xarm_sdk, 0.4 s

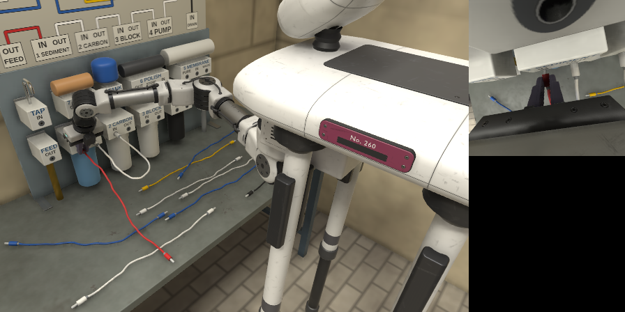R 880 223 207, 44 0 -90, -1 -100 0, 12. Base. Camera -154 637 855, 54 -63 -55, -74 -67 3
arm.set_servo_cartesian([880.4, 223.2, 207.1, -180.0, -25.9, -0.6])
arm.set_gripper_position(94)
base.move(0.0, 0.0, 0.0)

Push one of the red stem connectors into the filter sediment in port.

arm.set_servo_cartesian([895.2, 222.8, 207.2, -179.9, -26.2, -0.6])
arm.set_gripper_position(3)
base.move(-0.3, 0.0, 0.0)
